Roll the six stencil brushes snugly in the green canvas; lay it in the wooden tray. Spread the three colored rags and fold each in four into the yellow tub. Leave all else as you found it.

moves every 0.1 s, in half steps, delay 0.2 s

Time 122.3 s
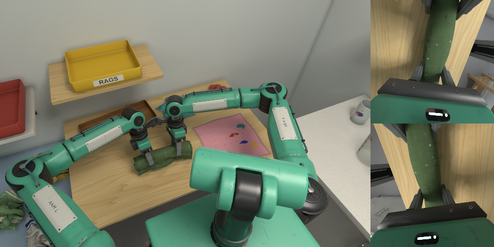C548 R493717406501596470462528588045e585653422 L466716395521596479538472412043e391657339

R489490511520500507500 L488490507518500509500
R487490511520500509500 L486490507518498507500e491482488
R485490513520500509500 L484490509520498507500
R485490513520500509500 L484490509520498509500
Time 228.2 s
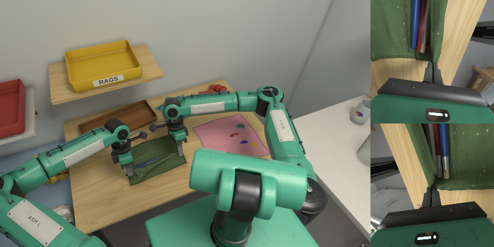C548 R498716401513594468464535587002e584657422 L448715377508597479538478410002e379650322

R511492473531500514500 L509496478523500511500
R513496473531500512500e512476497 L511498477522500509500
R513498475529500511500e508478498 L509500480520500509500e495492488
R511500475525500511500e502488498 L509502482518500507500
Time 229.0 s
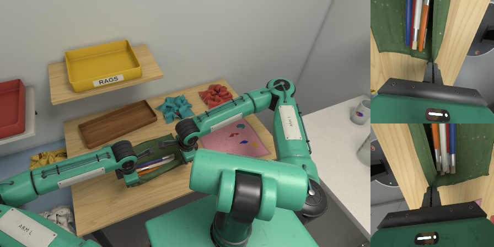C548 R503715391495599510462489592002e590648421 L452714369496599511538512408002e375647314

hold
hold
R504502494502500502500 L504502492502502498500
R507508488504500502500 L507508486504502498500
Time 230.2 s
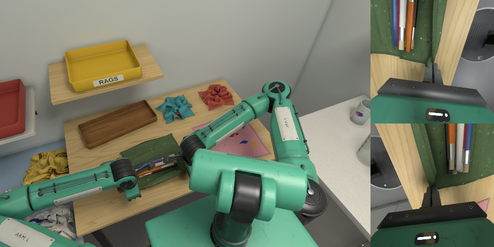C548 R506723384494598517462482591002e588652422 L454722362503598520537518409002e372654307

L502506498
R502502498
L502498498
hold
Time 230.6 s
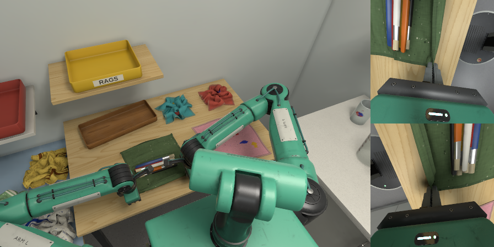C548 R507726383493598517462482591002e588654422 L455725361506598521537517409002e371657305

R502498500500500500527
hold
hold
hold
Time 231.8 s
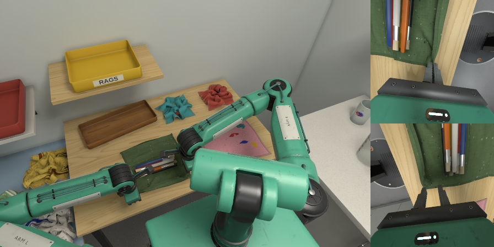C548 R502716385495599511462488592029e586648421 L455725361506598521537518409002e371656305

R410502541492500498500
R420508538494500498500
R430514536496500498500e435510491
R445516529e452510492
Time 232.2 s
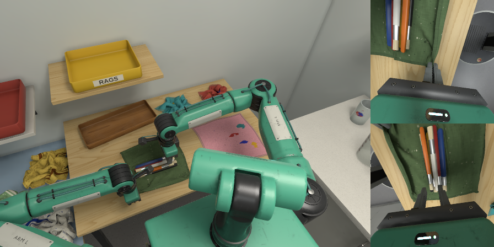C548 R483714395499600502462497592029e572649421 L455725361506598521537517409002e371656305

R463512522500500500500
R485506511
hold
R504498498500500502500
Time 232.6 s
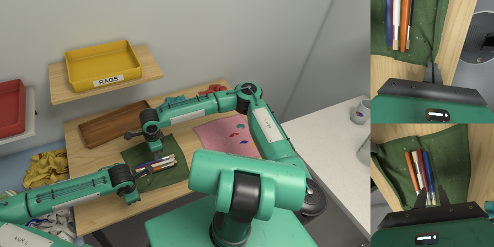C548 R470717401500600500462500592029e561652420 L454725361506598521537517409002e371656305

R502498498
R502500500
R502506500
R502512498
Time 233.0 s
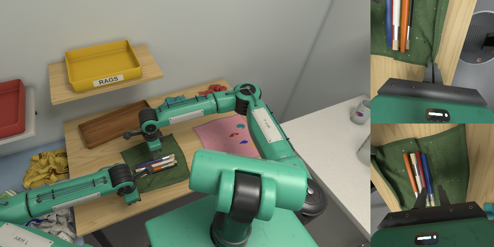C548 R470717401500600499462500592029e560652420 L455725361506598521537517409002e371657305

R502514498
R502514498
R502514498
R504512498
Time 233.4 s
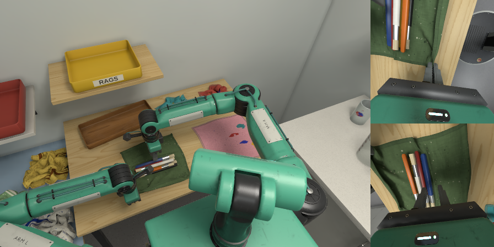C548 R469719401500600499462500592029e560654420 L455725361506598521537517409002e371657305

R504508500
hold
hold
hold
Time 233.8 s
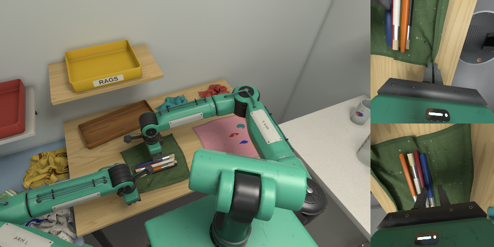C548 R469722401500600499462500592029e560655420 L455725361506598521537517409002e371657305

R502498498
hold
R502500498
R504504500502500500500
R504506500
R502506498
R502504500
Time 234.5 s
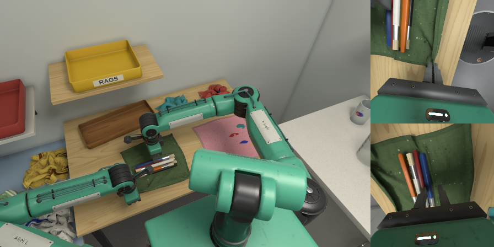C548 R470723401500600500462500592029e560655420 L455725361506598521537517409002e371657305

R502502504
R500502506
R500506506
R500508504
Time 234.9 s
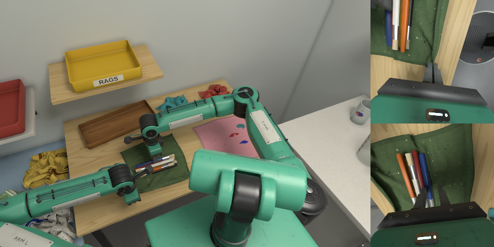C548 R469724402500600500462500592030e560656420 L455725361506598521537518409002e371657305

R500512504
R502514502
R502510502
hold
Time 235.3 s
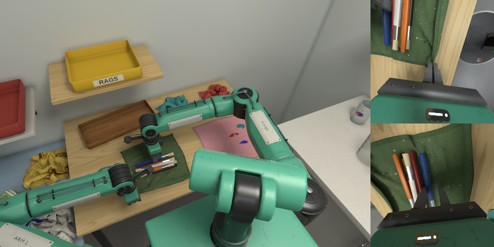C548 R469726403500600500462500592029e560657420 L455725361506598521537517409002e371657305

R502500498
hold
hold
hold
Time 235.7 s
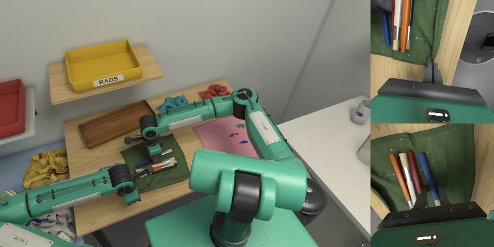C548 R469727403500600500462500592029e560658420 L455725361506598521537517409002e371657305

R502498500500500500493
hold
R502498498500500500493
hold
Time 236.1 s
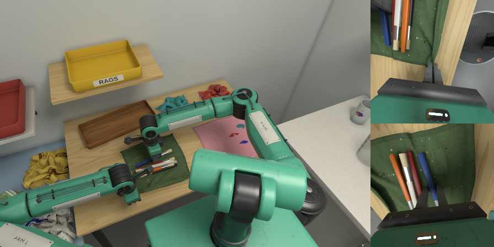C548 R469727403500600500462500592022e559658420 L455725361506598521537517409002e371657305

R502498500500500500494
hold
R502498498500500500494
hold
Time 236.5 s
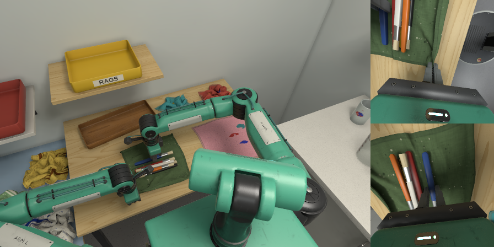C548 R469727403500600500462500592015e559658420 L455725361506598521537517409002e371657305

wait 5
R504498500
hold
R504498500
hold
hold
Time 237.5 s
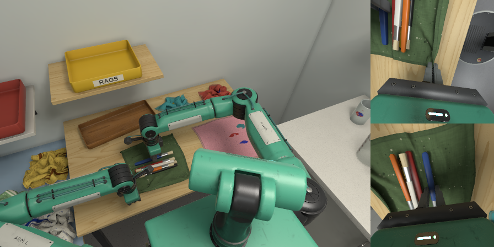C548 R469727403500600500462500592015e559658420 L455725361506598521537517409002e371657305

R502488498
R502478498
R504470496e502480500
R506466492
R507466484
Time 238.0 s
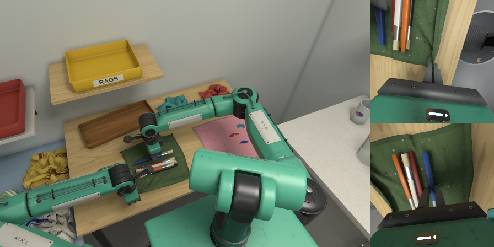C548 R469724403500600500462500592015e559657420 L455725361506598521537517409002e371657305

R509470478
R511480473500500502500
R513490471
R511494475
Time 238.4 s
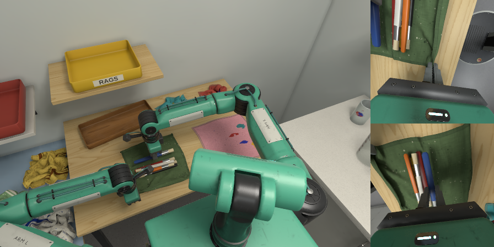C548 R470718400500600500462500592015e560652420 L455725361506598521537517409002e371657305

R509496482
R505498490
hold
hold
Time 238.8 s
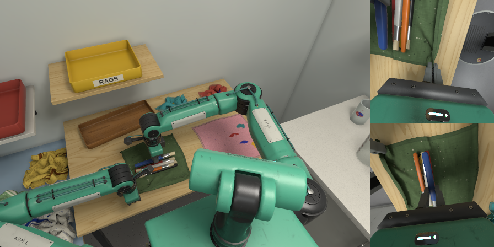C548 R472717395500600500462499592015e561652420 L455725361506598521537517409002e371657305

R504498496
R506498492
R505498488500502500500
R505500486500504500500
R505500486500504500500
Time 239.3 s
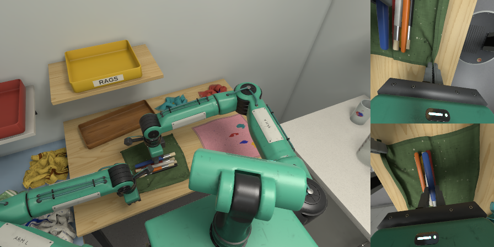C548 R472717394500600500462500592015e561652420 L455725361506598521537517409002e371657305

R505500488498504500500
R505500488
R505502490500502500500
R506506492500502500500
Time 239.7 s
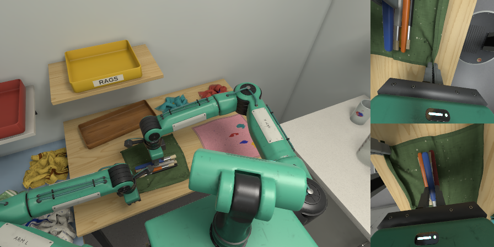C548 R473717392500600500464500593015e561652420 L455725361506598521537517409002e371657305

R506508492500502500500
R506508494
R504508496
R502506498e500496500
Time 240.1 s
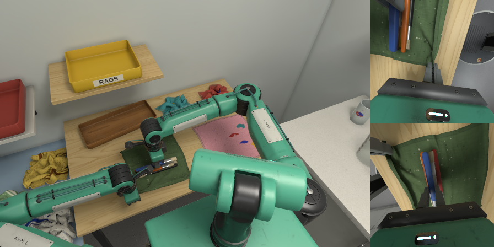C548 R473719390500600500466500594015e561653420 L455725361506598521537517409002e371657305

R502504500e500496500
hold
hold
hold
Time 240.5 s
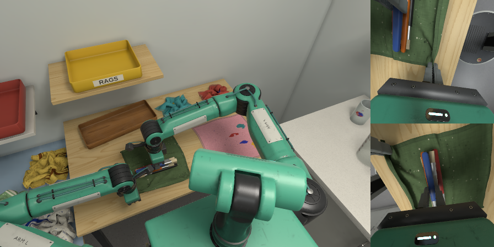C548 R473720390500600500466500594015e561653420 L455725361506598521537517409002e371657305

R502500500500502500500
hold
hold
hold
hold
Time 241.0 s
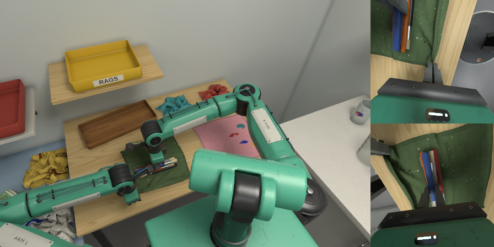C548 R473721390500600500467500594015e561653420 L455725361506598521537517409002e371657305

R504498498500500500510
R504498498500500500507
hold
R502500500
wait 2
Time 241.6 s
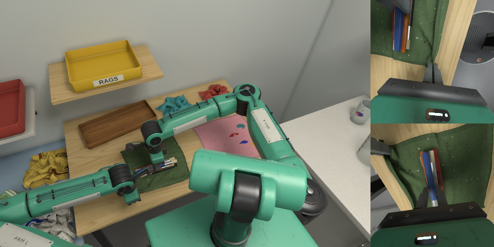C548 R473721390500600500467500594022e561653420 L455725361506598521537517409002e371657305

R502494498
R502488498
R504482498502500500500
R504482500
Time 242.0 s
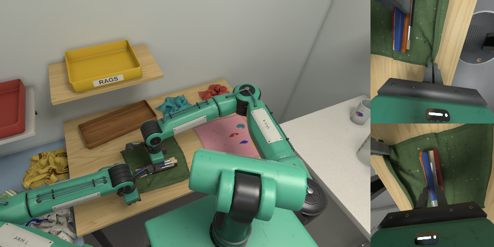C548 R473721390500600500467500594022e561653420 L455725361506598521537517409002e371657305

R502482500
R502482500
R502484498
hold
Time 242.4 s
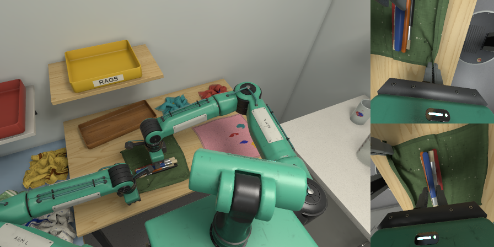C548 R474717390500600500467500594022e561651420 L455725361506598521537517409002e371657305

hold
hold
R524496501500498500508
R548492500
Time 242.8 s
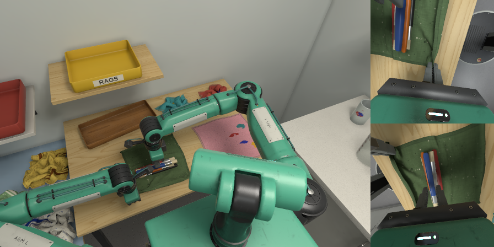C548 R473715390500600500467500594022e561650420 L455725361506598521537517409002e371657305

R570490497500496500500
R584494490498494500500
R589500482e576500506
R587506474500496500500e570500503
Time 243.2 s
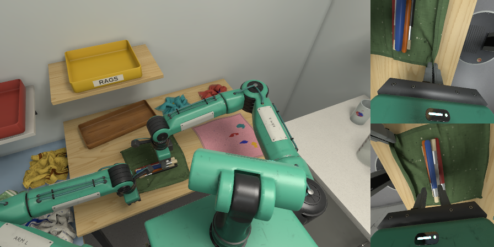C548 R482714389500600500465500594030e569650421 L455725361506598521537517409002e371657305

R577514472e562502501
R563522475
R539528482
R521532489
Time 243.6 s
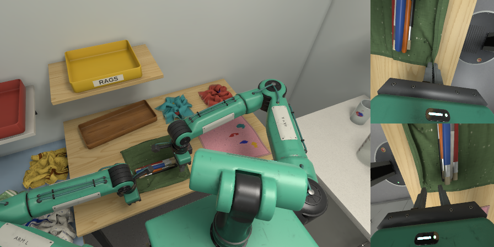C548 R500716385500600500462500593030e585650422 L455725361506598521537517409002e371657305

R508520496
R504506498
hold
R502498498
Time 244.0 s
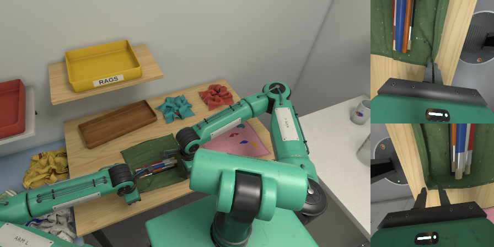C548 R506722382500600500462500593030e588653422 L455725361506598521537517409002e371657305

R500498500500498500500
hold
R502500498500500500520
R500502498
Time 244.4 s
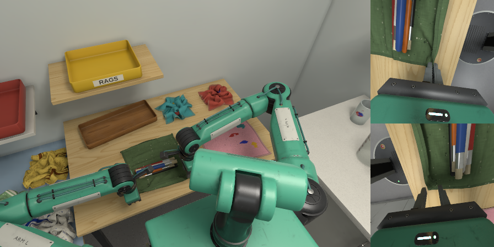C548 R506722382500600500462500592030e588653422 L455725361506598521537517409002e371657305

R498506496
R498508496
R496510496
R496512498
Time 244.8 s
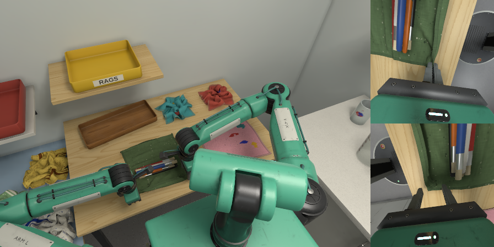C548 R505722382500600500462500592050e588653422 L455725361506598521537517409002e371657305

R498512498
R500512498
R502510498
R502508498
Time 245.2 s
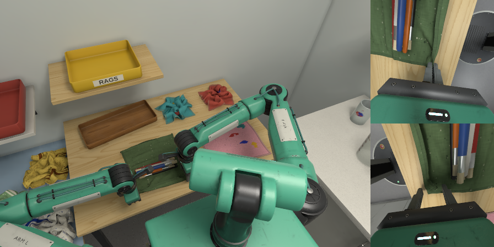C548 R504725382500600500462500592050e586655422 L455725361506598521537517409002e371657305

R502506498
hold
hold
R502498498500498500495
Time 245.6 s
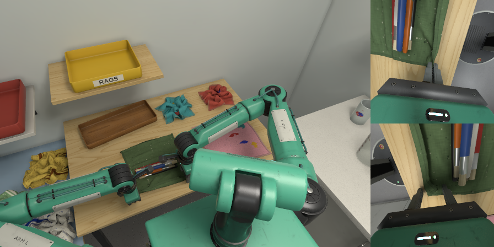C548 R504727382500600500462500592050e586657422 L455725361506598521537517409002e371657305

R504498496
R504498494500500500495
R504498492
R504498492500500500495
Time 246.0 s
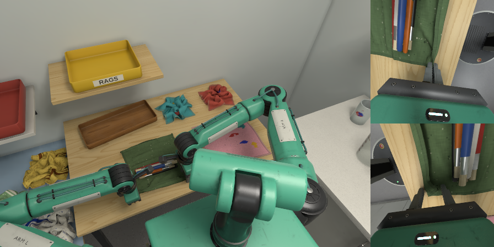C548 R504727382500600500461500592045e586657422 L455725361506598521537517409002e371657305

R506500492
R506500492500500500495
R504498492
R504498492500500502495
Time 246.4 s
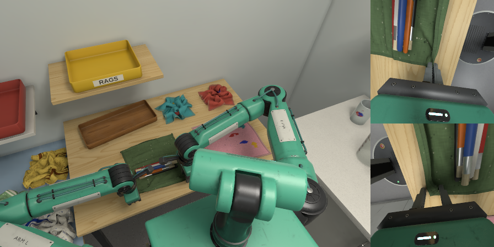C548 R505727380500600500461500592035e586657422 L455725361506598521537517409002e371657305

R504498494
R506498494500500500495
R506498492
R504500492500500500495
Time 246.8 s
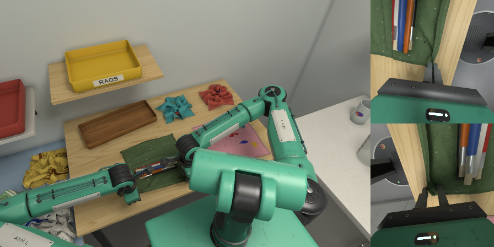C548 R505727379500600500461500592025e586657422 L455725361506598521537517409002e371657305

R504500492
R504498492500500500495
R504498492
R506498492500500500497
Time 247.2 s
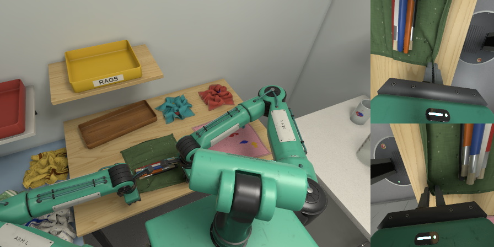C548 R506727377500600500461500592015e586657422 L455725361506598521537517409002e371657305

R506500492
R506500492500500500497
R504500492
R504498494
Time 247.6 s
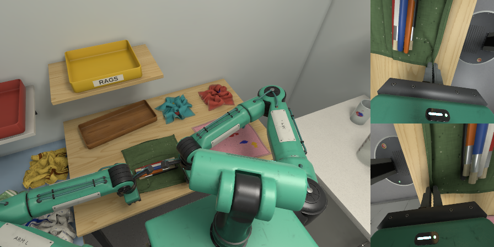C548 R507727376500600500461500592006e586657422 L455725361506598521537517409002e371657305

hold
hold
R502500498500500500505
hold
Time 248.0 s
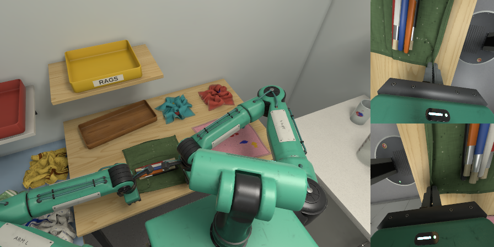C548 R507727375500600500461500592003e586657422 L455725361506598521537517409002e371657305

hold
hold
hold
hold
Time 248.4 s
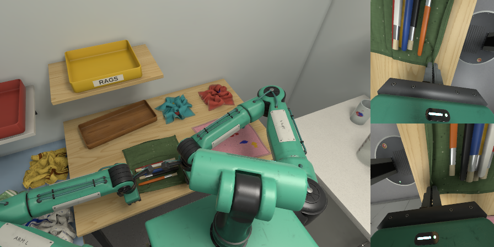C548 R507727375500600500461500592003e585657422 L455725361506598521537517409002e371657305

R502498498500500500504
R502494500502500502500 L502496496
R502490500506502504500 L504492496502498502500
R502484500508502504500 L504486494502498504500
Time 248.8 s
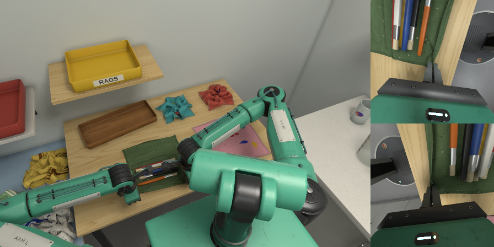C548 R507727375500600500461500592003e585657422 L455725361506598521537517409002e371657305

R502480500508500506500 L504482494502498504500
R500480502508500506500 L504482494502498504500
R500480504508502506500e500478498 L504484496502500504500
R500480504508500506500e498478496 L502484498500500504500
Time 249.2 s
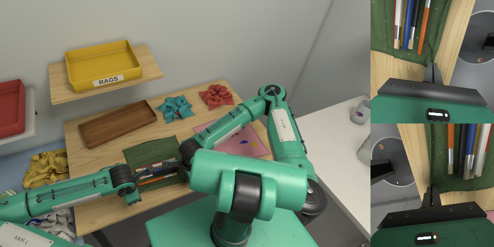C548 R507724375497600505462495592003e586655422 L455723360504597523538519410002e371655305

R500480504508500504500e504486500 L502482500498498504500e503482512
R500480506506500504500 L500482502498498504500
R500480506506500504500 L500482504498500504500
R500482506506500504500 L500484504500500504500
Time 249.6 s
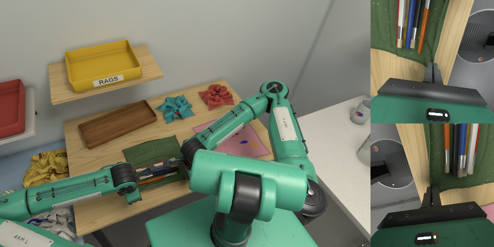C548 R507721376494599511462488592003e586651422 L455719360501597523538521410002e372653307

R498480506504500504500 L498482504
R498482508504500504500 L498484504500500502500
R498482508504500504500 L498484506498500502500
R498484508 L498486506
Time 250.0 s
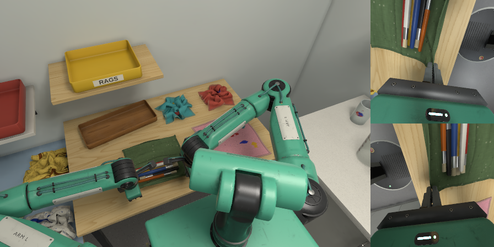C548 R506717378491599514463483591003e587649422 L455716361499597522538521410002e373650308

R500486508502500504500 L498488506500498502500
R500488506 L498490506
R500490504502500502500 L500492504500500502500
hold
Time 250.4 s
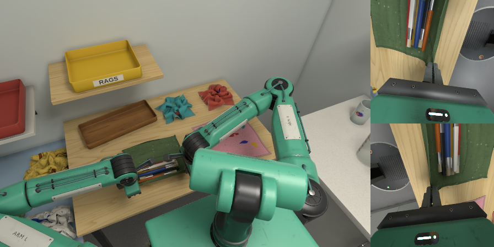C548 R505713380488598517463480591003e589647421 L454713362498598521538521410002e373648309

hold
L502498498
hold
hold
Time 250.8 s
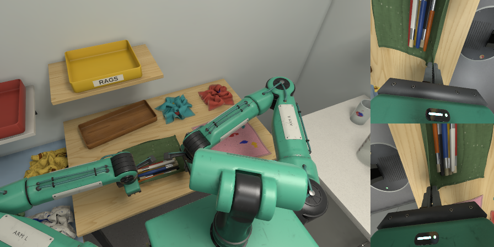C548 R505712381487598517463479591003e589646421 L454712363497598521538521410002e373648310

R500496502 L500494500
R498492504500498500500 L498492504498500500500
R498488506498498498500 L498488506498500498500
R498486510 L498486508498500498500
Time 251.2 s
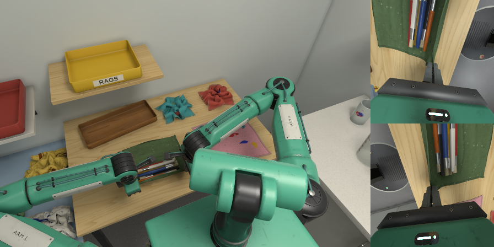C548 R505712381488598517463479591003e589646421 L454712363497598521538521410002e373648310

R497484512498500500500 L496486510496500498500
R495486512496500500500 L497488512
R495488512496500498500 L497488512496500498500
R497488512496500498500 L497490512496500498500
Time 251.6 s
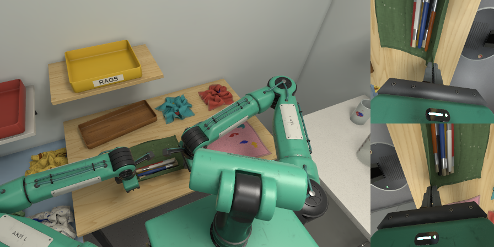C548 R504710383488598516462481591003e590645421 L453710365498598519538518409002e374647309

R497490512494500498500 L495490512494500498500
R495492514494498498500 L495490512494500498500
R495492514494500496500 L497492512494500498500
R495492514494500496500 L495494512494500496500
